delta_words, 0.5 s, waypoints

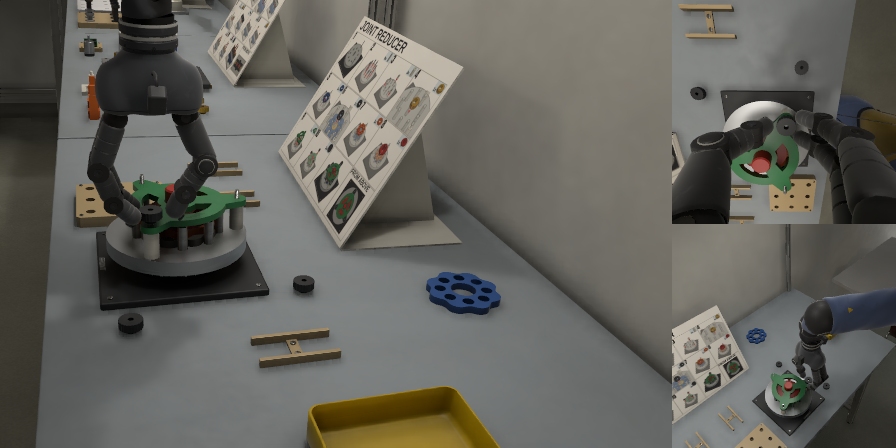R -185 330 759, 0 100 1, -97 0 -26, 27, tips 0 -26 177, 15 24 178, -15 24 178. Base. Camera 450, 3 41 91, 100 -8 0

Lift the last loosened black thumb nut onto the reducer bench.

R left 1 near 3 cw 55 close 1t500500500i500500500m500499500 B500500500
